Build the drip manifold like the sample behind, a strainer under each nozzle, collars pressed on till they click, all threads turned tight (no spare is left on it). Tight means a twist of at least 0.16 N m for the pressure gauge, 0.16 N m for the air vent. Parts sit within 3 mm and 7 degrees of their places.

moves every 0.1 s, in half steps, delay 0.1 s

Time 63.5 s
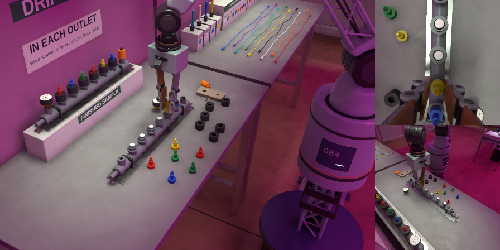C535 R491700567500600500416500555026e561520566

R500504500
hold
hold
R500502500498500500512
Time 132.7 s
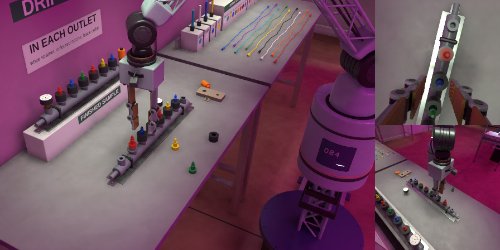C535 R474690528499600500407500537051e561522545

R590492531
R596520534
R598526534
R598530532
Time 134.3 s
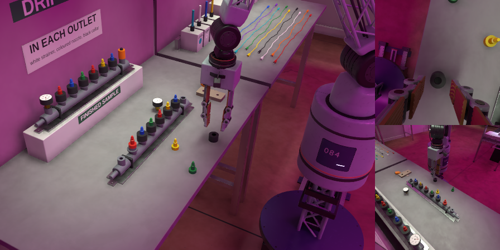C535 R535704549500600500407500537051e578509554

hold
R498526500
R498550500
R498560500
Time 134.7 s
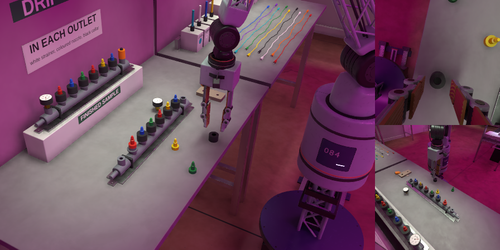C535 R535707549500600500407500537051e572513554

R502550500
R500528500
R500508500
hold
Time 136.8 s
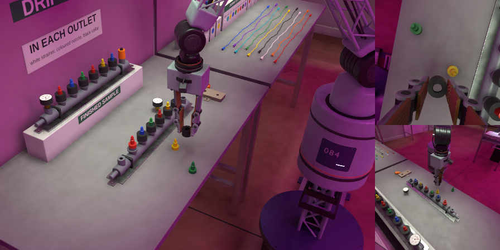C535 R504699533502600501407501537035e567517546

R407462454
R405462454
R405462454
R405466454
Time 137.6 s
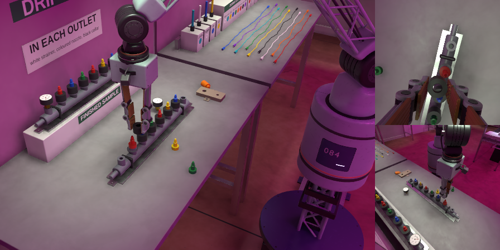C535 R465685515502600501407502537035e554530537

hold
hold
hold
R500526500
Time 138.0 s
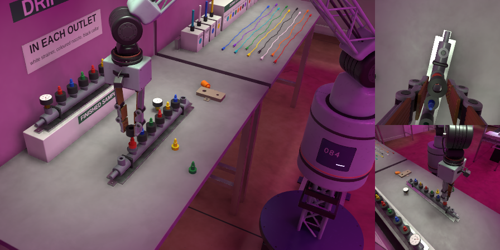C535 R463686514500600500407500537035e554530537

R500552500
R500564500
R500558502
R500552502
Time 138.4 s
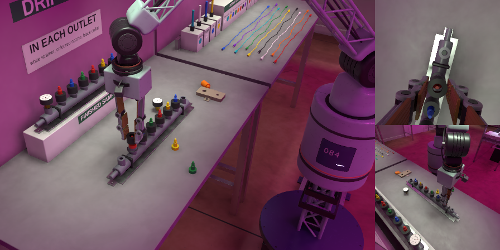C535 R463695514501600500407501537035e550534536

R500548500
R502526500
hold
hold
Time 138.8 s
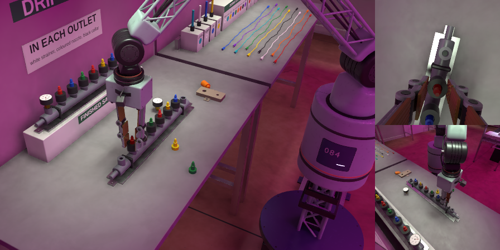C535 R463702514500600500407500537036e547537536

hold
R500510502
R500500502
R500496500
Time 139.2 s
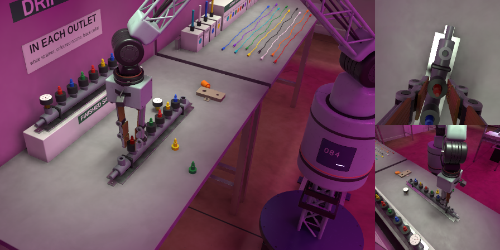C535 R463702514500600500407500537035e547537536

hold
hold
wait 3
R500496502500500500512
hold
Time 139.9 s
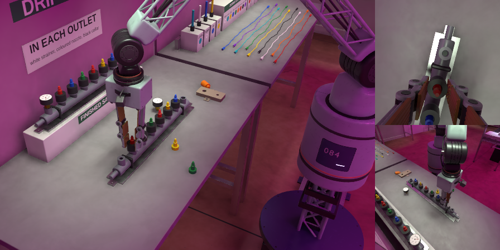C535 R463702514500600500407500537035e547537536

hold
hold
hold
hold
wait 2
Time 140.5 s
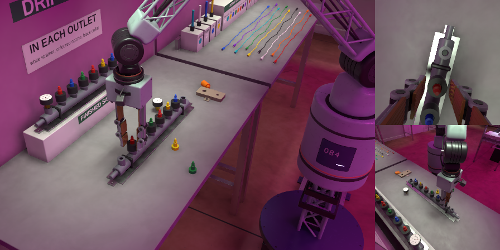C535 R463701514500600500407500537048e547537536

R502474502500502500500
R504448508500506498495
R514430531496514496500
R521436555492524494500
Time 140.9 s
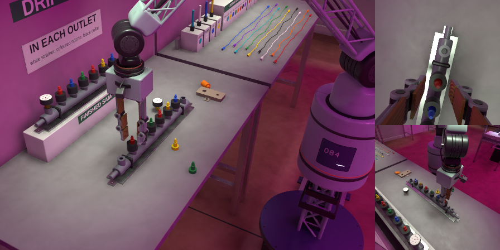C535 R464693515500600500408501540047e550534537

R533456578490534493500
R539482590489540489500
R542502598489542485500
R542504598489542485500
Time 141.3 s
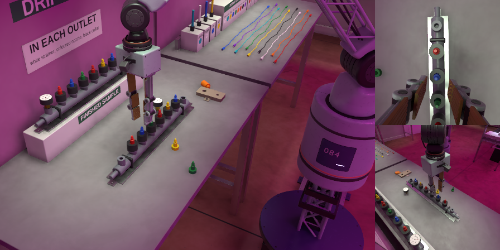C535 R471686533504599491422509563043e556525550

R542504598491542485500
R542506596493542482500
R544506596493542480500
R542504598493542480500
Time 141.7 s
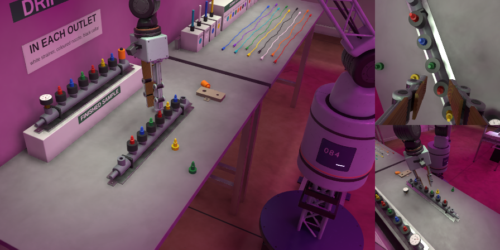C535 R482687556511597479452524585043e558523570

R542504598495540478500
R544504596497540478500
R542506596497540476500
R542504598497540476500
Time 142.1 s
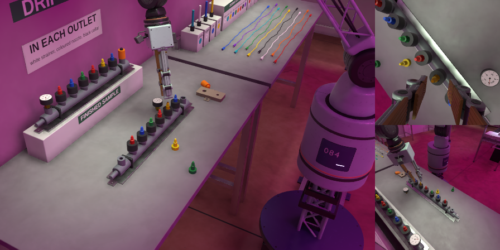C535 R491687578517594469486533593043e558524587

R540506598497538476500
R542504596498538474500
R540504596498536472500
R542504596500536472500
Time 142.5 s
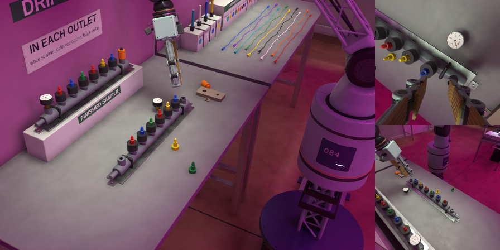C535 R500688599523589460521536591043e558529605

R542504598500536472500
R542504596500536472500
R540506598500534470500
R542504596502532468500
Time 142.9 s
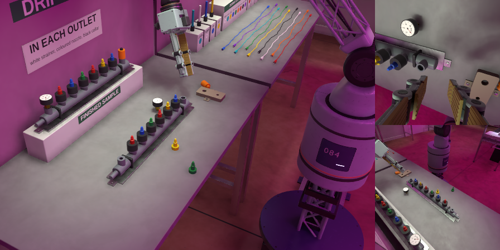C535 R510688621528583451552529580043e559535622

R542506596502532468500
R542508596502532468500
R542512596502530468500
R537522590502528468500
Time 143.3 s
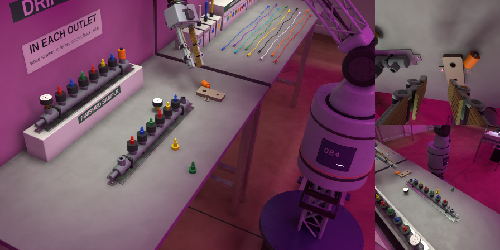C535 R519690642533576443576514563043e561544640

R530550572502522472500
R523576551503516480500
R512578527503508488500
R505562510
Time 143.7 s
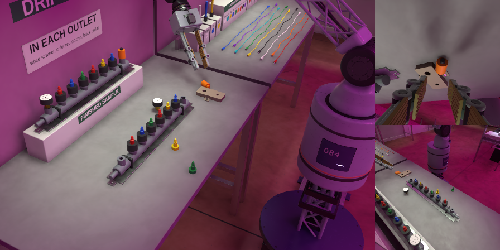C535 R524701654536570439586502552043e559556651

R500534502
R500510500
hold
R498502500502500500500
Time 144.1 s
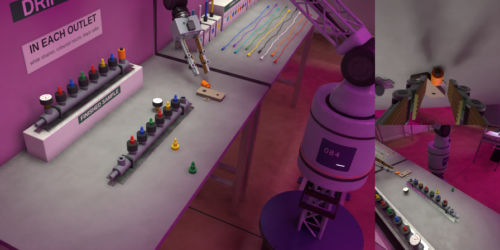C535 R524707655537571439585500552043e556562654

R500502500
R500504498
R505520490
R511540479
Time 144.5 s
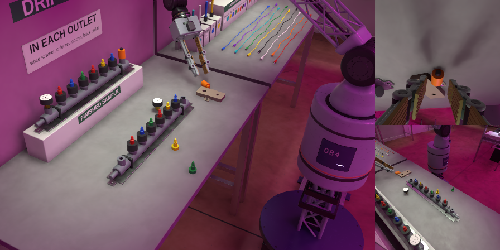C535 R525709654537571440585500552043e556562654

R514544473
R516536473
R511520483
R504506494
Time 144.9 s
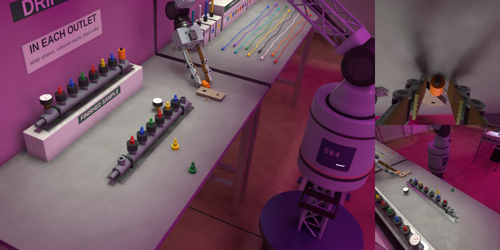C535 R528717648537570439585500552043e554565654

hold
R498498500500500500481
R500500498
R500502498
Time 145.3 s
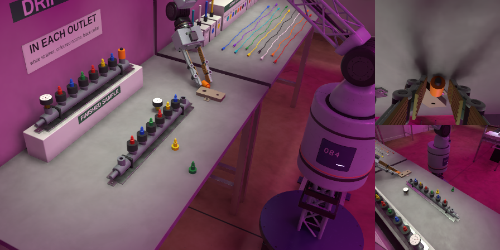C535 R528717648537570439585500552040e554564654

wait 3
R500500500500500500494
hold
hold
R498476494498496506500
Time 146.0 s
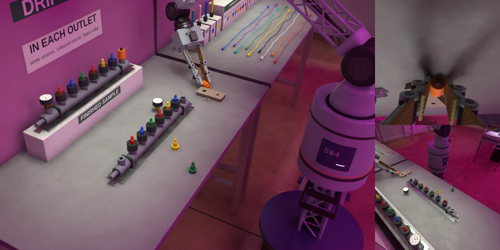C535 R528717648537570439585500552027e554565654

R495452488495490514500
R493450478494484526500
R488466469488478535500
R486476465484474539500
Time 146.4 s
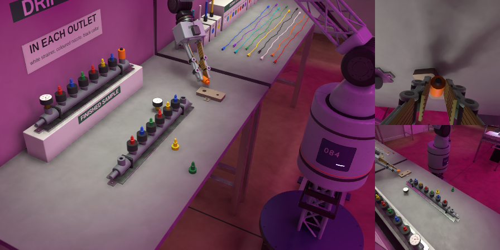C535 R526709645532573440579514560027e557556650

R484482467486474539500
R486484467488474541500
R486484465488474541500
R486484465490474541500
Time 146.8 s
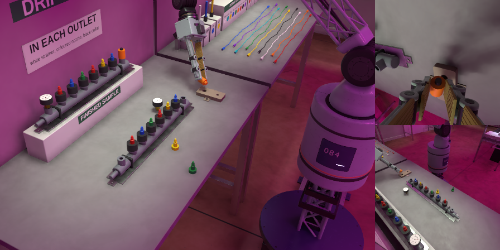C535 R523704636521576438552545573027e562546644

R484484467492474541500
R486484467492474541500
R486484467492474541500
R486484465495474542500
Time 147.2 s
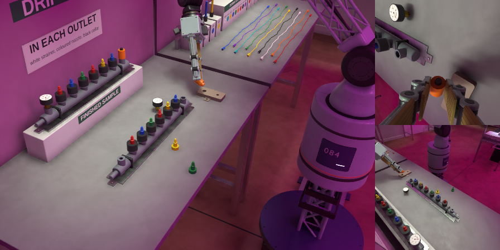C535 R519701628510578438520560578027e566539639

R486482465497474542500
R486484465497472542500
R484484465498472540500
R486484465498474540500
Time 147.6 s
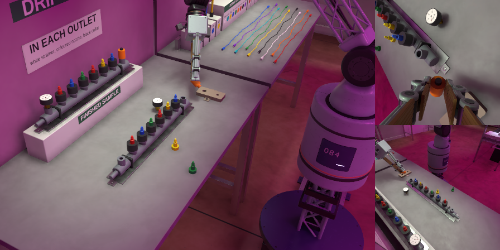C535 R516697620498578437483562577027e570533635

R486484465501472542500
R486484467503472542500
R486484467502474540500
R486482467503474542500
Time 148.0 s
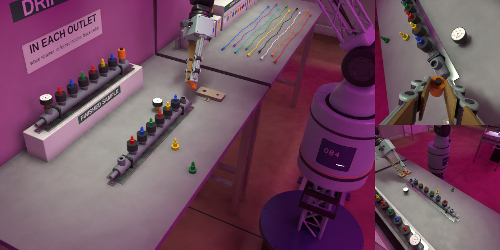C535 R513694612488577437449549571027e573527630

R486484467505474542500
R486484465507474542500
R486484465507474542500
R486486465509472542500
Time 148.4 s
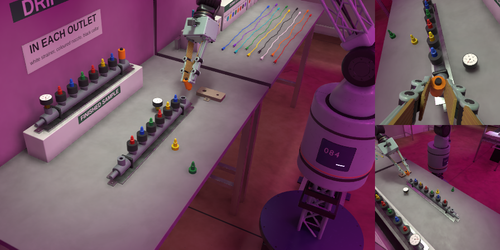C535 R510690605476574438423525559027e576523626

R486490469508474540500
R490502475506480532500
R493512482503486522500
R495512490501494512500
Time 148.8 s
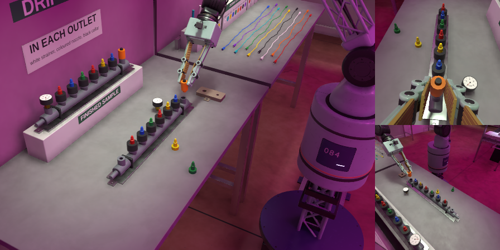C535 R507690599469572438412503548027e576522624

R500504498500498504500
R500500500
hold
hold
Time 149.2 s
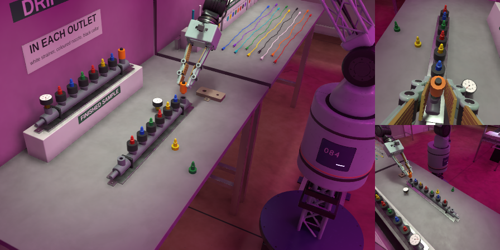C535 R507691598468571437411500546027e575524625

hold
R502518500
R502534500
R500532500
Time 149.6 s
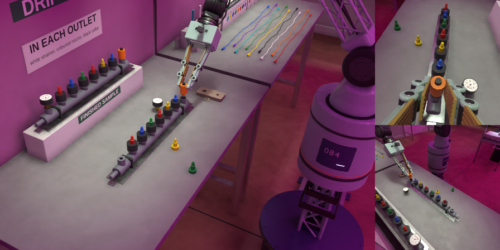C535 R507695598468571437411500546027e572526626

R502520500
R500510500
R500504500
hold
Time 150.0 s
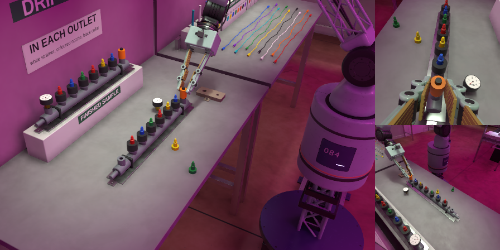C535 R507697598467570437411500546027e571528628

hold
R502502500502500500514
hold
hold
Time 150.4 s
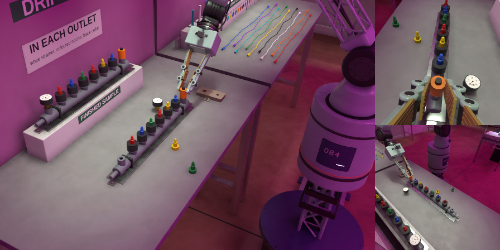C535 R507697598467570437411500546028e571528627

hold
R500500500
hold
hold
hold
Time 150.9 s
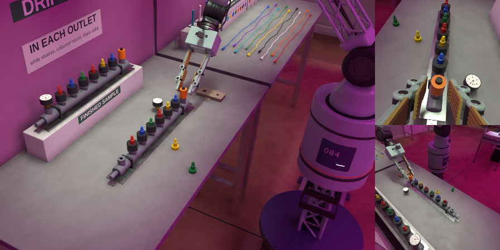C535 R507698598467571437411500546042e571528627

R498500498508500496500
R498500496515500491500
R498500494523500489500
R498500496527500486500
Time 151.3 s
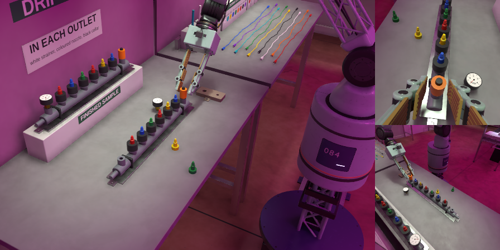C535 R507698598471578445411500546042e572524620

R498500494531500484500
R498500494533500482500
R498500492533500482500
R496498494533500484500
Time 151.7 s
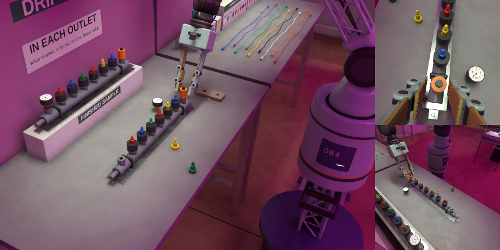C535 R507698596482591463411501546042e574517605

R496500494533500484500
R496500494531500484500
R498500494529498486500
R498500494529498486500
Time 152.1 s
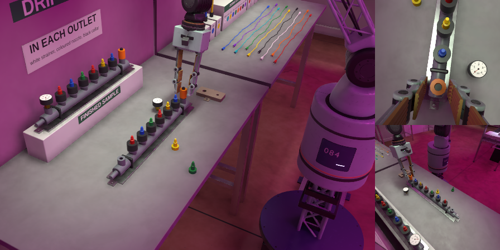C535 R506698595492598484411500546042e572514592

R498500494525500486500
R498500496521500489500
R500500500514500493500
hold
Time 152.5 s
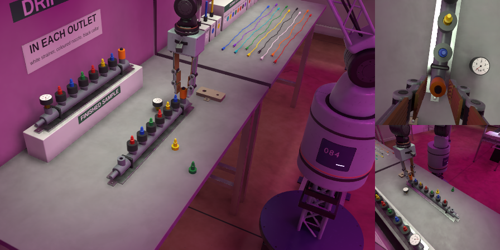C535 R505698594500600499411500546042e570515583

R500500502502500500500
hold
R500500500500500500477
hold
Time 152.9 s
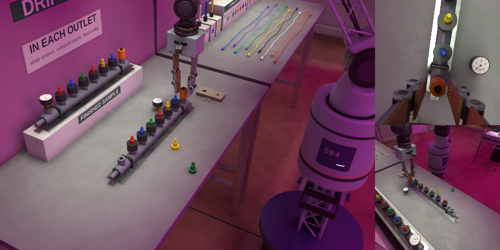C535 R505698595500600500411500546042e570515583

hold
hold
hold
hold
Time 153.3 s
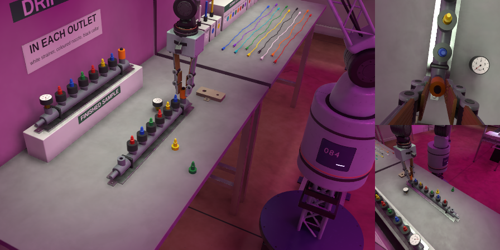C535 R505698595500600500411500546027e570515583

hold
R500500500500522500500
R500500500500554500500
R500500500500574500500
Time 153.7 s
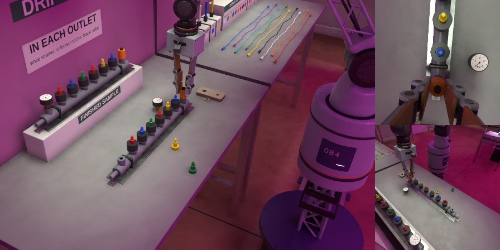C535 R505698595500600500422500562027e570515583

R500500500500578500500
R500500500500578500500
R500500500500580500500
R500500500500580500500
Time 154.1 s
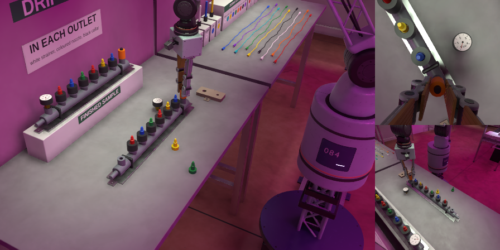C535 R505698595500600500472500596027e570515583

R500500500500578500500
R500500500500578500500
R500500500500580500500
R500500500500580500500
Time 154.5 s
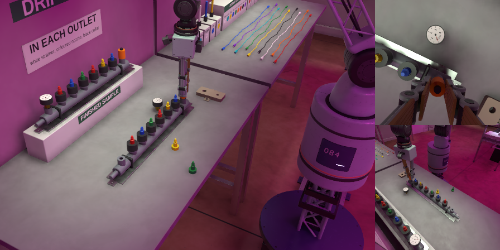C535 R505698595500600500532500595027e570515583

R500500500500578500500
R500500500500578500500
R500500500500578500500
R500500500500580500500
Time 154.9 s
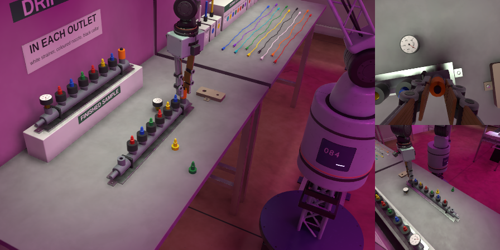C535 R505698595500600500581500559027e570515583

R500500500500578500500
R500500500500578500500
R500500500500580500500
R500500500500580500500
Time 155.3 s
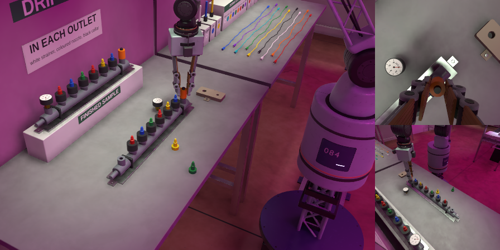C535 R505698594500600500600500502027e570515583

R500500500500578500500
R500500500500578500500
R502500500500578500500
R502500500500578500500
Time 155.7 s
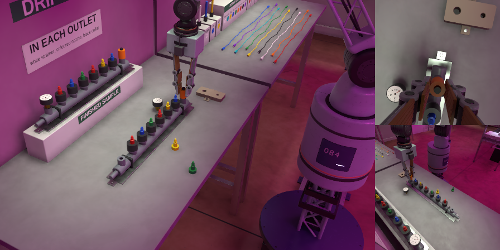C535 R505698595500600500583500444027e570515583

R502498500500580500500
R502498500500580500500
R502498500500578500500
R502498500500578500500
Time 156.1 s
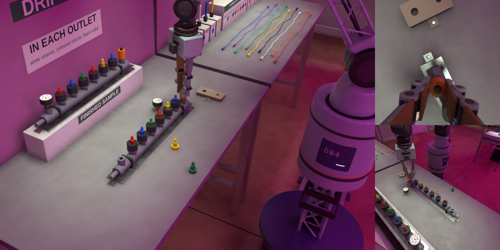C535 R505698595500600500536500407027e570515583

R502498500500572500500
R502498500500542500500
hold
hold
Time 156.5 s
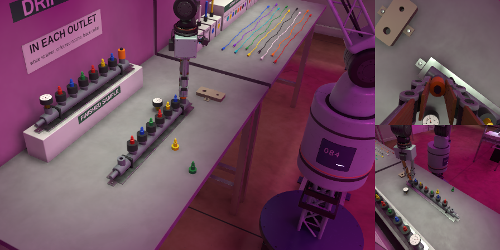C535 R505698595500600500502500400027e570515583

R502498500500500500511
hold
hold
hold
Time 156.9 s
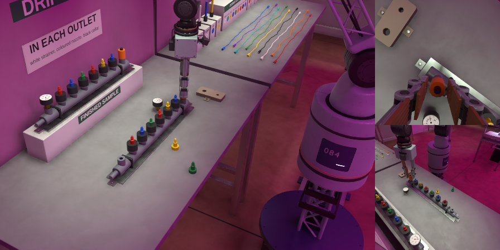C535 R505698595500600500502500400038e570515583

hold
R500500500500478500500
R500500500500444500500
R500500500500424500500
R500500500500420500500
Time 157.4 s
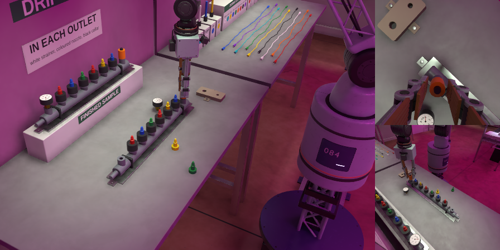C535 R505698595500600500530500404038e570515583

R500500500500420500500
R500500500500420500500
R500500500500420500500
R500500500500420500500
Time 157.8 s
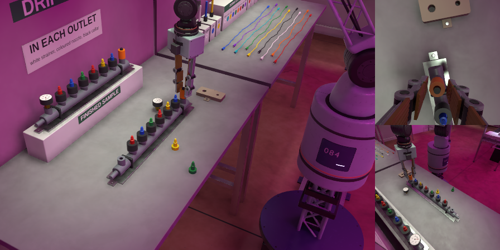C535 R505698595500600500575500434038e570515583

R500500500500420500500
R500500500500422500500
R500500500500422500500
R500500500500420500500
